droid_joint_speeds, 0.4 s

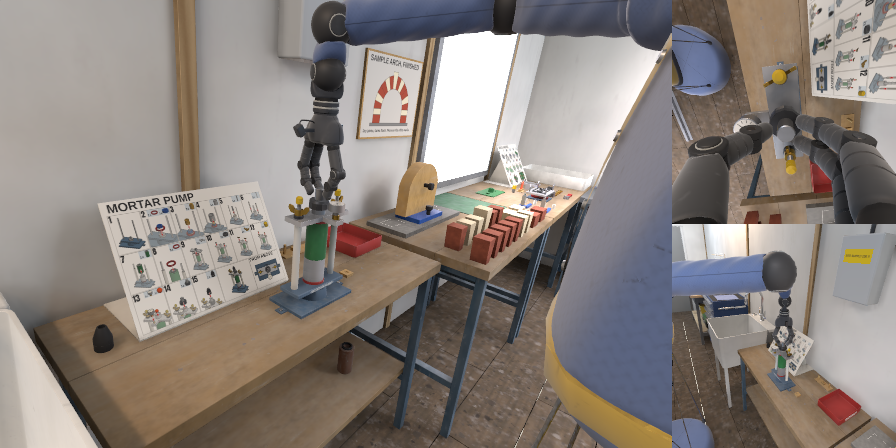R joints 103 44 -110 106 -79 5 162, 747 -276 305, 0 -3 -100, 98 -18 1, 28, tips 0 -26 177, 15 25 178, -15 24 178. Torso joints 810. Base. Camera 149 402 528, 59 -74 -33, -76 -65 9

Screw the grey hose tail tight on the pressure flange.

[0.09, -0.02, -0.14, 0.01, 0.09, 0.04, -1.68, 0.81, 0.000, 0.000, 0.000, 0.000, 0.000, 0.000, 0.000, 0.000, 0.000, -0.001, 0.000, 0.000, 0.000]
